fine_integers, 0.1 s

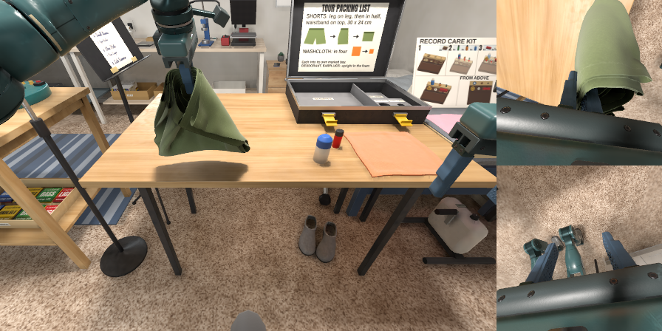R 340 -320 966, 0 1 -100, -18 -98 -1, 68. L 619 131 1026, 27 -1 -96, -96 1 -27, 8. Base. Head 0 38. Camera 116 0 1187, 79 0 -62, 0 -100 0
34017,-31981,96557,-31159,2825,55,6830,61865,13133,102567,-20744,20886,-2898,839,0,0,0,2,6628

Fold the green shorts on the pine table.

34006,-32001,96551,-31146,2825,59,6830,62148,13183,104968,-21317,21373,-1723,409,6,4,0,18,6621
